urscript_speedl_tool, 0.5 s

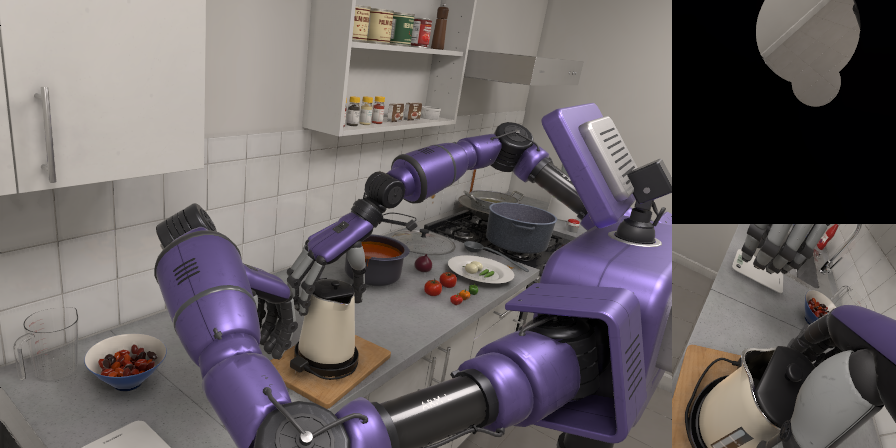R 51 680 1283, 0 100 0, -87 0 -49, 146, tips 26 -4 218, 37 168 220, 7 168 219, -22 169 213, -48 167 187. L -103 657 973, 1 100 0, -73 0 -68, 59, tips 26 -39 217, 37 -124 219, 7 -125 219, -22 -125 213, -48 -129 191. Camera 875, 3 34 94, 100 -10 0

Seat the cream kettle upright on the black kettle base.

speedl(in_tool([-0.001, -0.002, -0.137, 0.00, 0.00, 0.00]), a=5) # right
rq_move(12) # right
set_thumb([0.000, -0.014, 0.000]) # right
set_index([0.000, 0.014, 0.000]) # right
set_middle([0.000, 0.012, 0.000]) # right
set_ring([0.000, 0.016, 0.000]) # right
set_little([0.000, 0.010, -0.006]) # right
speedl(in_tool([0.000, 0.000, 0.000, 0.00, 0.00, 0.00]), a=5) # left
rq_move(166) # left
set_thumb([0.000, 0.000, 0.000]) # left
set_index([0.000, 0.000, 0.000]) # left
set_middle([0.000, 0.000, 0.000]) # left
set_ring([0.000, 0.000, 0.000]) # left
set_little([0.000, 0.000, 0.000]) # left
